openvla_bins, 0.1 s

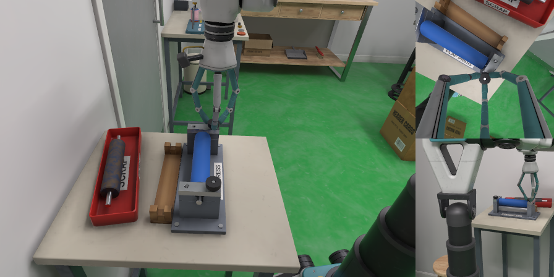R 16 -41 647, -3 80 60, -2 -60 80, 22, tips 0 -18 199, 15 9 199, -14 8 199. Camera 468, 3 -80 -60

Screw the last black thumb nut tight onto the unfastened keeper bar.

128 128 128 128 126 126 12 128 117 132 142 135 137 114 136 137
